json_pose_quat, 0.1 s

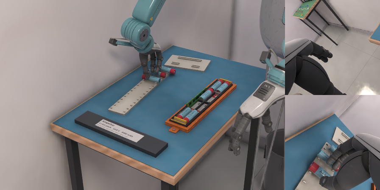R 151 -574 41, -3 -1 -100, -92 -39 4, 27, tips 15 26 124, 22 68 126, 4 68 125. L 282 -25 134, 0 0 -100, -100 0 0, 96, tips 15 12 123, 21 -106 124, 4 -106 125. Base. Camera 957 497 736, -50 -70 -51, -80 60 -3
{"right": {"position": [0.151, -0.574, 0.041], "rotation": [0.015, 0.834, -0.552, -0.011], "gripper": 0.027, "thumb": [0.015, 0.026, 0.124], "index": [0.022, 0.068, 0.126], "middle": [0.004, 0.068, 0.125]}, "left": {"position": [0.282, -0.025, 0.134], "rotation": [0.000, -0.707, 0.707, 0.000], "gripper": 0.096, "thumb": [0.015, 0.012, 0.123], "index": [0.021, -0.106, 0.124], "middle": [0.004, -0.106, 0.125]}, "base": [0.000, 0.000, 0.000]}

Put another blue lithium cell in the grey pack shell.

{"right": {"position": [0.151, -0.573, 0.030], "rotation": [0.016, 0.834, -0.551, -0.010], "index": [0.022, 0.067, 0.126]}}
